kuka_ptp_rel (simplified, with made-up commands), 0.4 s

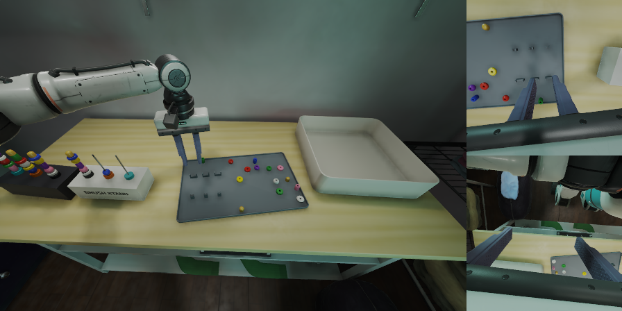R joints 157 70 -99 129 -34 115 -110, 201 -280 355, 0 0 -100, 0 100 0, 128. L joints 96 35 -94 88 95 -90 70, 509 177 124, -1 1 -100, -29 96 1, 33. Torso joints 332. Base. Camera 152 9 505, 71 8 -70, 11 -99 0

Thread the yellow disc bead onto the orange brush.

R: PTP_REL {A1 -0.05, A2 0.14, A3 -0.04, A4 0.24, A5 -0.08, A6 -0.11, A7 0.02}
L: PTP_REL {A1 -4.01, A2 -14.08, A3 -1.93, A4 -10.12, A5 -2.08, A6 4.28, A7 3.95}
SET_torso({t1 1.2})
